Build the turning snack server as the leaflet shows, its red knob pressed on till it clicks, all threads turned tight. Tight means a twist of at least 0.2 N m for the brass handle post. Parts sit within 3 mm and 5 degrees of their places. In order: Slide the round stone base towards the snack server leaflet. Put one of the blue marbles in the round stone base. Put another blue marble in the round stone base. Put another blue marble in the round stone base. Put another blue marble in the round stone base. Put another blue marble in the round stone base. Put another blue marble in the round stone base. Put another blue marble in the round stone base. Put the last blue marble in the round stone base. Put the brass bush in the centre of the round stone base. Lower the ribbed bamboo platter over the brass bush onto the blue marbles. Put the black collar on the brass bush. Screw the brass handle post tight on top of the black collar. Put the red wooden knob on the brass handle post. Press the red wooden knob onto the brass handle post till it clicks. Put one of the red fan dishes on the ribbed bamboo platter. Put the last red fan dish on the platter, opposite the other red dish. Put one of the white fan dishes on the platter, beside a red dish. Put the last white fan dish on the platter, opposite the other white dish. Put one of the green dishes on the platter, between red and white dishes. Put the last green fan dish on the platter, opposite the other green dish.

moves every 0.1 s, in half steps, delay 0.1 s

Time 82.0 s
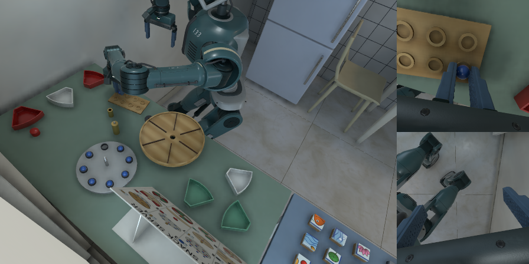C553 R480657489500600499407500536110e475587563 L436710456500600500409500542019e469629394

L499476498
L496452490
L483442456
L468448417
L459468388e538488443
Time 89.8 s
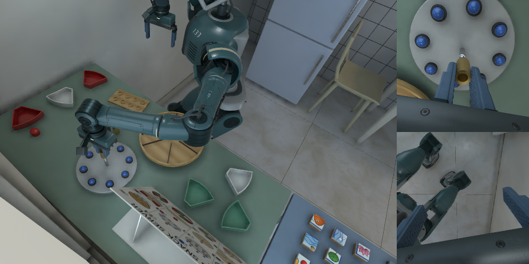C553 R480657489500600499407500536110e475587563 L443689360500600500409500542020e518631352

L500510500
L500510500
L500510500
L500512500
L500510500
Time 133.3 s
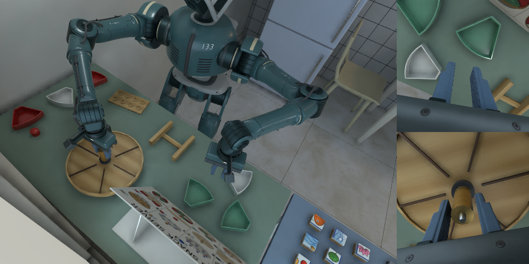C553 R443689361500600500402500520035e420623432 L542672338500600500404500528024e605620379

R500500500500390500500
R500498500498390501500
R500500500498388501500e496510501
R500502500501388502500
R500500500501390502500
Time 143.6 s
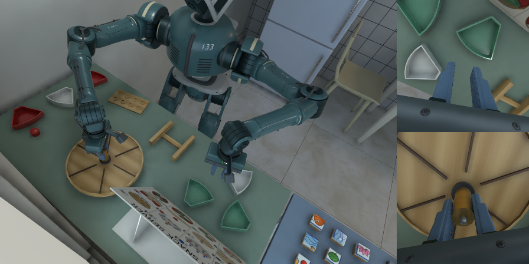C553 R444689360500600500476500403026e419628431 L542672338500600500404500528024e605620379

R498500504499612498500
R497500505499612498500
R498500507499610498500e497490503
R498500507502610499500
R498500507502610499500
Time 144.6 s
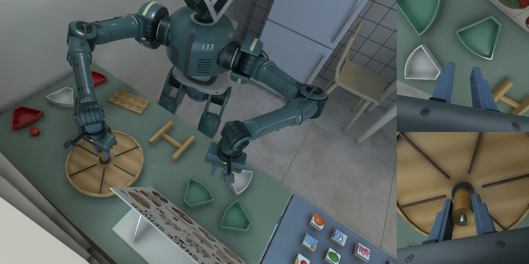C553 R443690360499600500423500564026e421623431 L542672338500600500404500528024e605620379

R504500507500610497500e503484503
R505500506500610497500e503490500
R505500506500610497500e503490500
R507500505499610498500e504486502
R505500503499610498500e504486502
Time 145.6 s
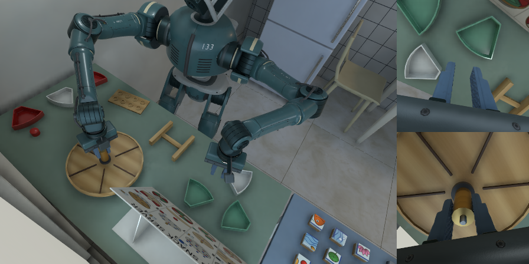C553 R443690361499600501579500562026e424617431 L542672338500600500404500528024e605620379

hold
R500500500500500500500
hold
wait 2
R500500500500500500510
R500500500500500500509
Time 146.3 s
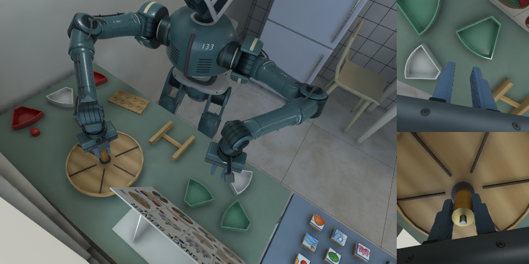C553 R443690361499600501579500561035e424617431 L542672338500600500404500528024e605620379

hold
hold
R500500500500494500500
R503500500499458498500
R503500500499418498500
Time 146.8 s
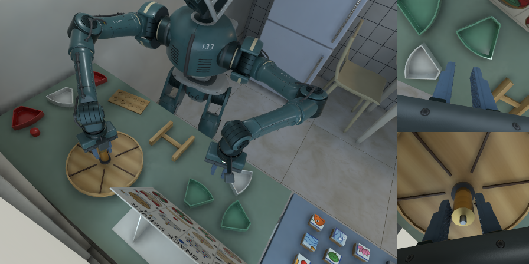C553 R443690361500600500565500576035e424617431 L542672338500600500404500528024e605620379

R503500500499398498500e491510502
R503500500500394500500
R500500500498392501500
R498502501498392501500e493512501
R500500500500392500500
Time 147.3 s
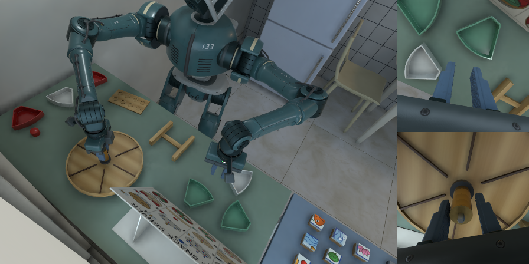C553 R443690361500600500474500597035e421621432 L542672338500600500404500528024e605620379

R502500499501392502500
R499500498501392502500e497510500
R498500501500392500500
R500500500500392500500
R500502500500392500500e496512501
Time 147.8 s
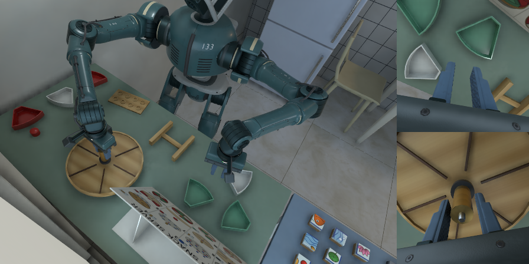C553 R443690361500600500405500532035e420624432 L542672338500600500404500528024e605620379

R500500500500392500500
R500500500500392500500e498504501
R500500500498392501500
R500500500498392501500
R500500500500392500500
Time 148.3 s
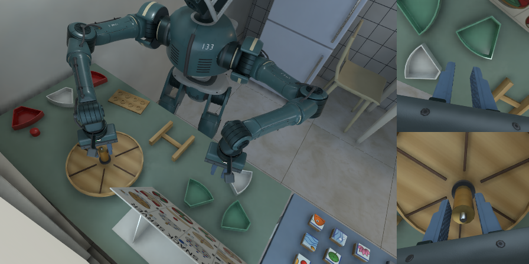C553 R443690361500600500416500447035e419626432 L542672338500600500404500528024e605620379

R500500500500394500500e498504501
R500500500500394500500
R500500500498392501500
R500500500498392501500
R500500500500392503500e500504500
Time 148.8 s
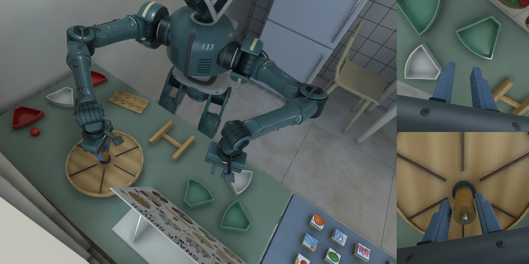C553 R443690361500600500507500400035e418629432 L542672338500600500404500528024e605620379

R500500500501392502500
R500500500500398500500
R500502500500432500500e498502501
R500500500500472500500
hold
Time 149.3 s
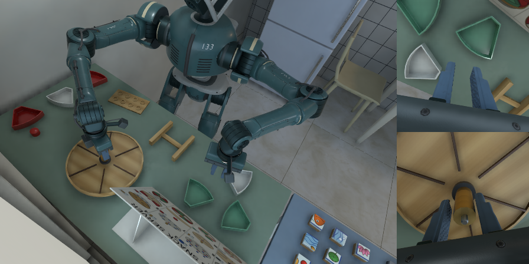C553 R443690361500600500562500422035e419630432 L542672338500600499404500528024e605619379

R500500500500500500465
R500500500
hold
hold
R498500501500506500500
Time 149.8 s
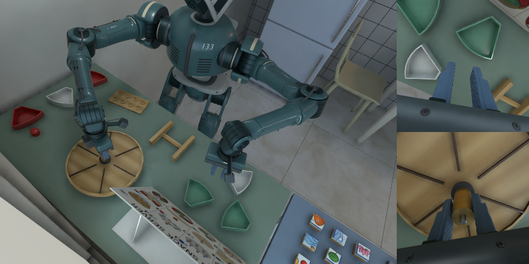C553 R444690361500600500562500422026e419630431 L542672338500600500404500528024e605620379

R498500501500538500500
R498500501500578500500
R498500501500600500500e500492503
R500500503500606500500
R500500503500606500500e500490503
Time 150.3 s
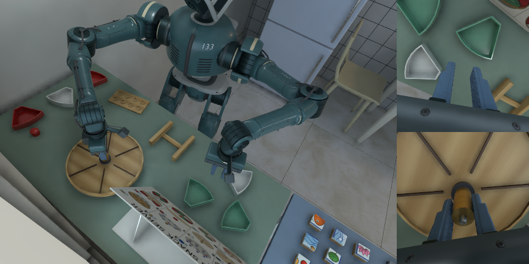C553 R444690360500600500493500400026e419629431 L542672338500600500404500528024e605620379

R500500503500606500500
R500500503499606498500e498490504
R498500504499606498500
R498500504500606500500
R501500504500606500500e500488506
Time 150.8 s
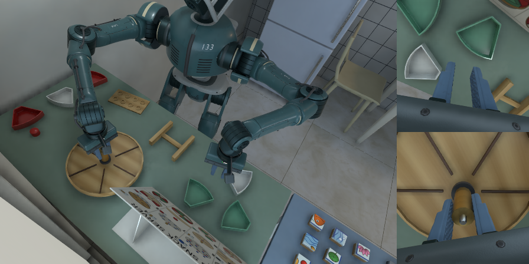C553 R443690360500600500415500448026e420627431 L542672338500600500404500528024e605620379

R501500504499608498500
R501500504499606498500
R501500504500606497500e501488502
R502500506500606497500
R502500506500606497500
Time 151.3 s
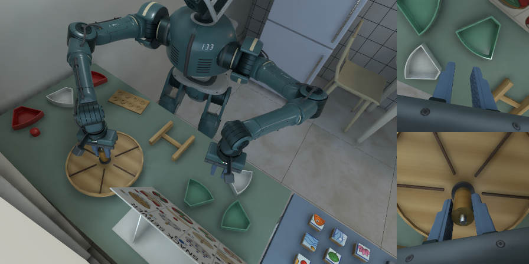C553 R443690360500600500405500530026e420624431 L542672338500600500404500528024e605620379

R504500505500606497500e501490502
R504500505500606497500
R504500505500602497500
R504500505500576497500e501490502
R505500503499546498500
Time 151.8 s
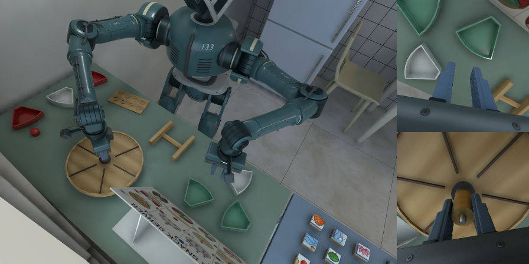C553 R443690360499600500462500592026e421622431 L541672338500600500404500528024e605620379

R505500503499530498500
R505500503499524498500
R505500503499524498500
R505500503499524498500
R505500503499524498500
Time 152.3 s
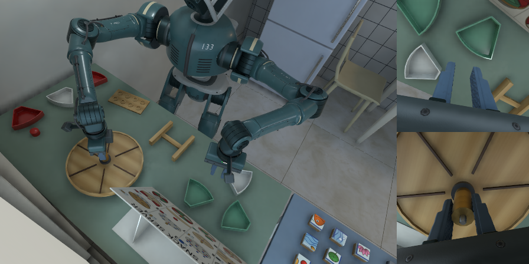C553 R443690360499600500486500599026e422621431 L541672338500600500404500528024e605620379

R505500503499526498500
R505500503499526498500
R505500503499526498500
R500500500500494500500
hold
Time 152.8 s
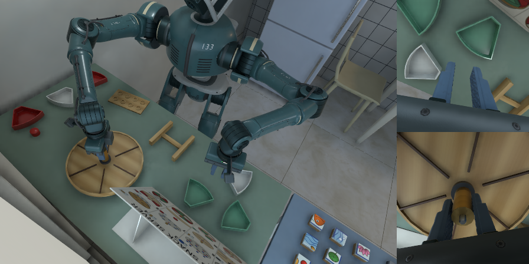C553 R443690361499600500498500600027e422621431 L542672338500600500404500528024e605620379

hold
hold
hold
R500500500500514500500
R500500500500526500500
R500500500500524500500
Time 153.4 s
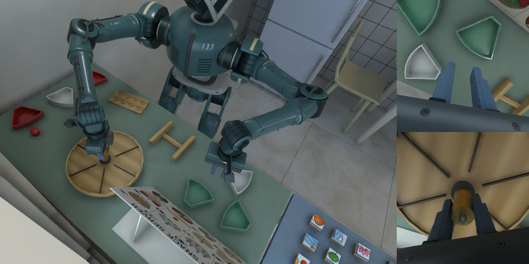C553 R443690361499600501504500600027e422621431 L542672338500600500404500528024e605620379

hold
hold
R498500501500502500518
hold
hold
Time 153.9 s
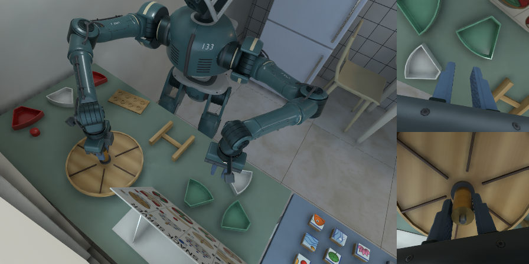C553 R443690361499600501507499600037e422621431 L542672338500600500404500528024e605620379

hold
R502494499
R502472499
R496448501e502472509
R466432513e487462525
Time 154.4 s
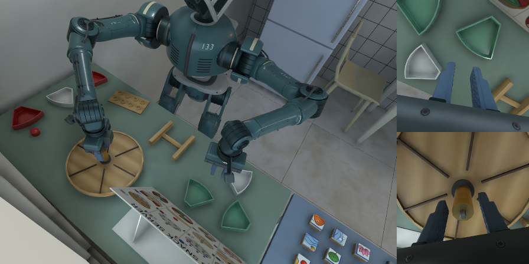C553 R442683361499600500507500600044e422618432 L542672338500600500404500528024e605620379

R436430526500502500506
R405458540
R387490547
R376508552e442508561
R376512552e450508559
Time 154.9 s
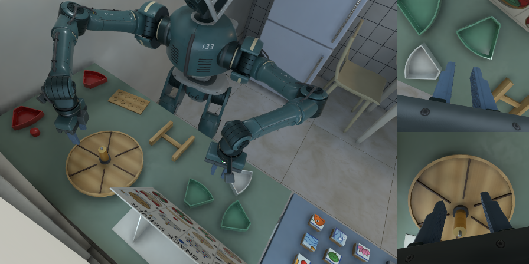C553 R418676371499600500508500600050e409615445 L542672338500600500404500528024e605620379

R377512551e456512556
R376512552e461518552
R376512552e468518549
R377514551e474520541
R382526549e478524530
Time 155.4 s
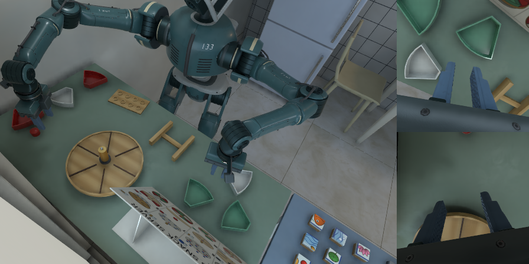C553 R386679385500600500508500600050e400620458 L542672338500600500404500528024e605620379

R387544547e483532523
R412572536e488540510
R442592524e492546499
R472582511e496538495
R490560504
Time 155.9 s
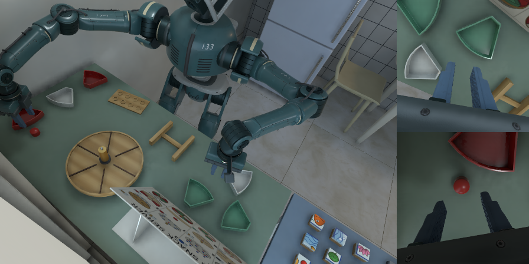C553 R366697393500600500508500600050e397630460 L542672338500600500404500528024e605620379

R500530500
hold
hold
hold
R505516496
R508532493
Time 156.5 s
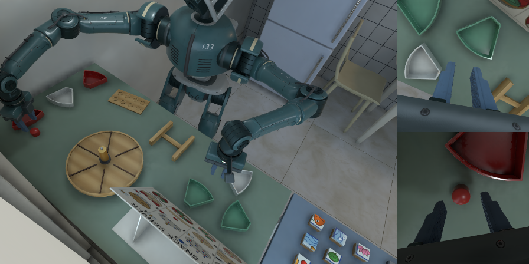C553 R365701393500600500508500600050e397632460 L542672338500600500404500528024e605620379

R506544495
R502544496
R502540499
R502532499499498498460
R500518500500498500460
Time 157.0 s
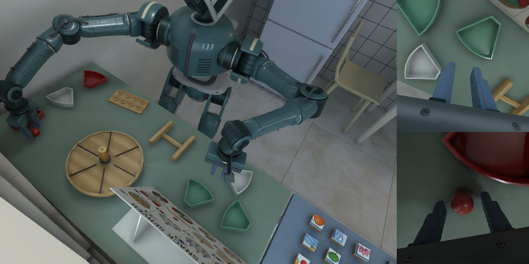C553 R367713392500600500507500600044e397637458 L542672338500600500404500528024e605620379

R500506500500500500460
R500500500500500500465
hold
hold
R500496500
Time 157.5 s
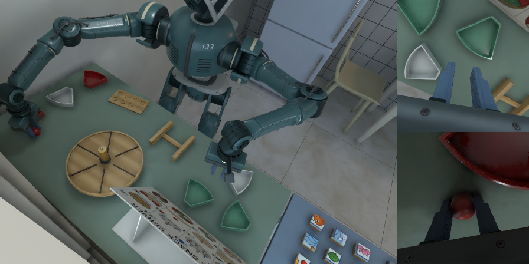C553 R367713392500600500507500600031e397638457 L542672338500600500404500528024e605620379

R504476499
R513454494e499470508
R541436483e501458507
R570432471e505454503
R592436463500500500500e509458492
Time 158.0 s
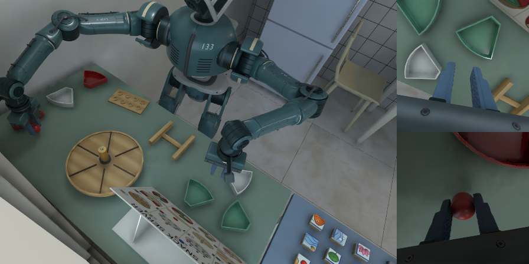C553 R375701389500600500507500600031e397630459 L542672338500600500404500528024e605620379

R604442458e516460481
R607448455e520466475
R607448455e525468468
R608450457e530470464
R608448457e535468461
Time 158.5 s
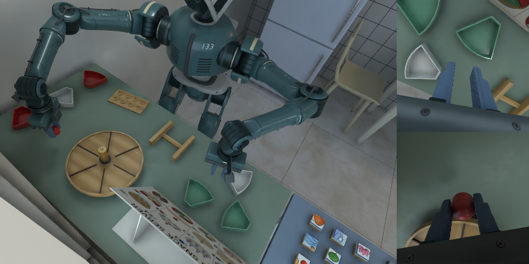C553 R402687377499600500507500600031e403621452 L542672338500600500404500528024e605620379

R608448457e540470458
R608448457e546472452
R608448457499500498500e550472454
R605452457e556476452
R599466459e556486452
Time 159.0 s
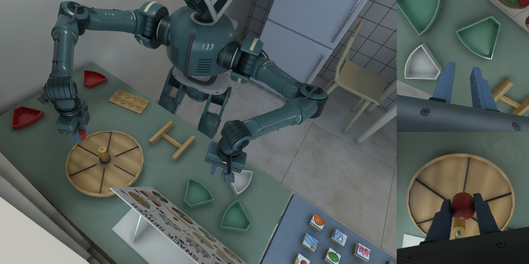C553 R431673366500600500507500600031e416613439 L542672338500600500404500528024e605620379

R591486464e553494457
R557514477
R523530490
R502526499
hold
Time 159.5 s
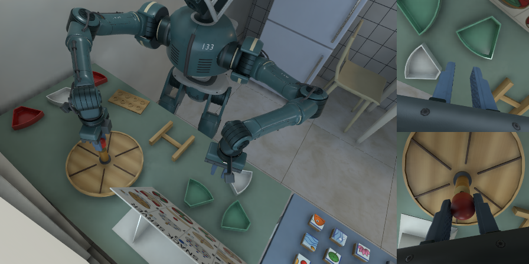C553 R443676361500600500507500600031e423614433 L541672338500600500404500528024e605620379

R500500500
hold
R500500500
R497504500
R496508498
R497510500
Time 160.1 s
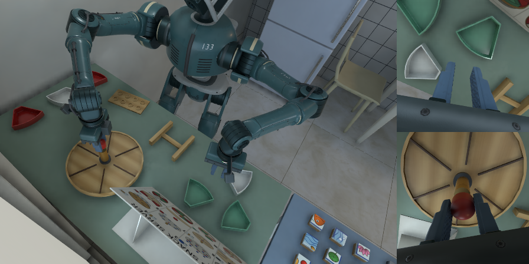C553 R443677361500600500507500600031e422615433 L542672338500600500404500528024e605620379

R500510500
R500510500
R500510500
R500510500
R500510500
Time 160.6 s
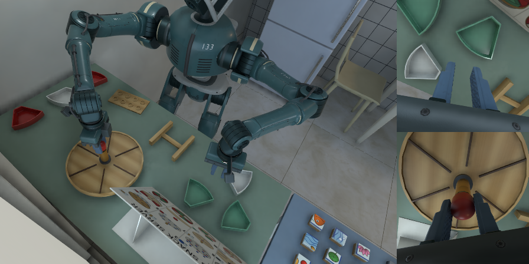C553 R443680361500600500507500600031e422616433 L542672338500600500404500528024e605620379

R500510500
R500510500
R500510500
R500508500
R500506500
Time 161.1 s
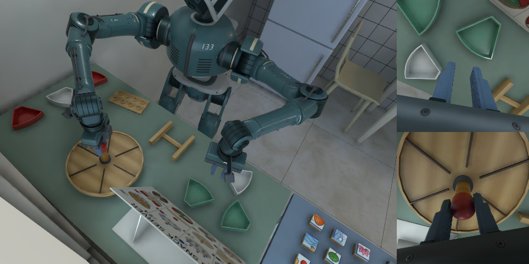C553 R443681361500600500507500600031e422617432 L542672338500600500404500528024e605620379

hold
hold
R500500500
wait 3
R500502500500500500510
R500502500500500500509
hold
hold
R500494500
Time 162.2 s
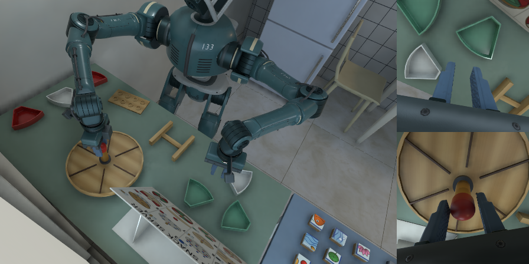C553 R443682361500600500507500600040e422617432 L542672338500600500404500528024e605620379

R500480500
R500468500
R500466500
R500474500500500500460
R500486500
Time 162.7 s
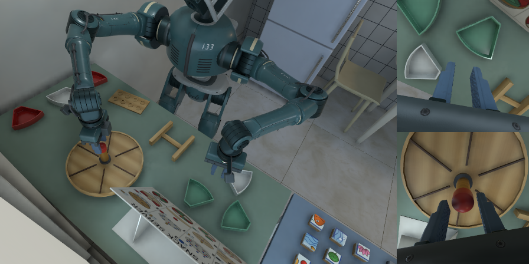C553 R443675361500600499507501600038e422615433 L542672338500600500404500528024e605620379

hold
hold
hold
hold
hold
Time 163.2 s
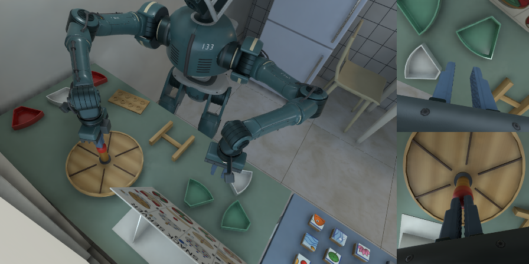C553 R443674361500600499507501600000e422615433 L542672338500600500404500528024e605620379

hold
R500504500
R500510500
R500516500
R500520500
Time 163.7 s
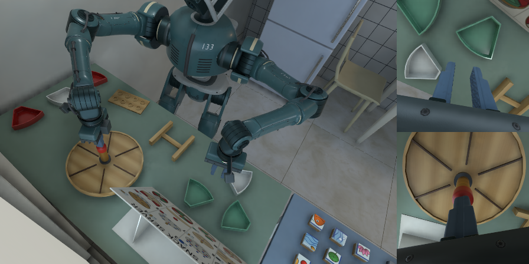C553 R443675361500600499507501600000e422615433 L542672338500600499404500528024e605620379

R499526498
R500530500
R500534500
hold
hold
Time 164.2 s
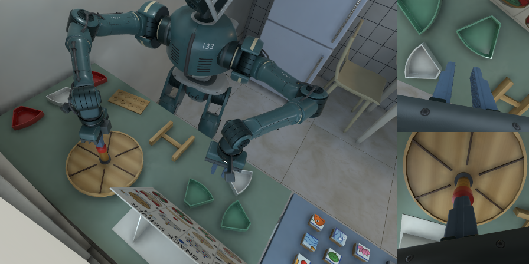C553 R443675361500600498507502600000e422615433 L542672339500600499404500528024e605620379

R500518500
R500504500504500499540
R500500500502500499540
R501500502500500500540
hold
hold
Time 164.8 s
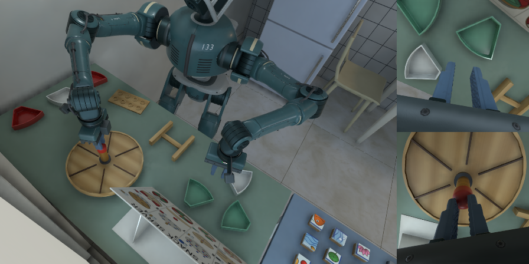C553 R443675361500600500507500600024e422615433 L542672338500600500404500528024e605620379

R499500498
hold
hold
R500502500
R500516500e502500499
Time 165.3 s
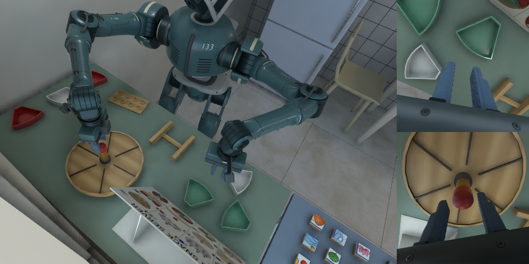C553 R443676361500600500507500600042e422615433 L542672338500600500404500528024e605620379

R500528500
R500532500
R500530500500500500460
R500518500500500500460
R500506500500500500462
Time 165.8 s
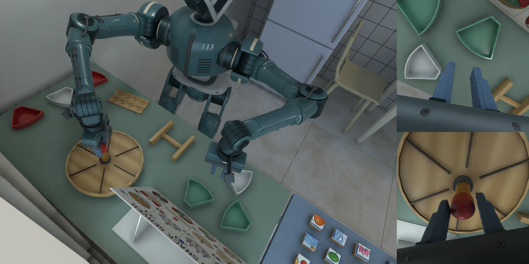C553 R443682361500600500507500600032e422618432 L542672338500600500404500528024e605620379

hold
hold
hold
R500500500
R500498500
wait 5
R500498500500500500519
hold
hold
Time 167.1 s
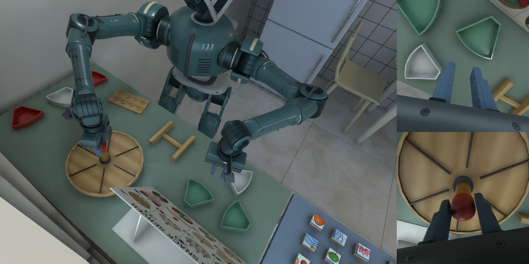C553 R443682361500600500507500600043e422618432 L542672338500600500404500528024e605620379

hold
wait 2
R500486500
R500460500
R476446512500492500500
R437454534500478500500e462476541
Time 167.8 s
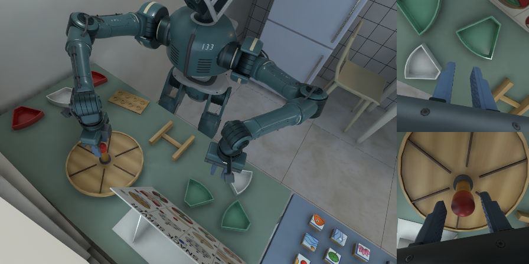C553 R442675361500600500505500600050e421615434 L542672338500600500404500528024e605620379

R400478549500468500474e440488559
R384506558500466500500e431506567
R378528561500464500500e433520569
R379534559500462500500e441524567
R381532561501462502500
